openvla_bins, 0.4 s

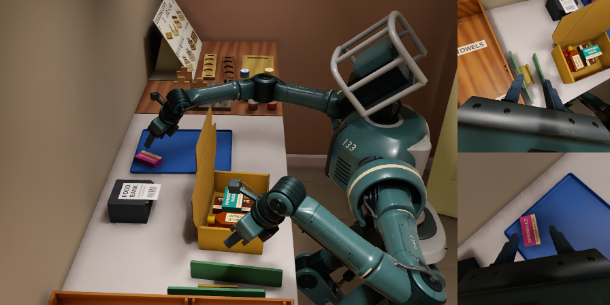R -250 -43 1732, -45 56 70, 52 -47 71, 62. L 18 185 1142, -45 49 75, 62 -43 65, 41. Base. Camera 1005, -1 -84 -55

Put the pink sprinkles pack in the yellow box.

116 130 127 127 130 130 144 128 128 128 128 128 128 94 128 128 128
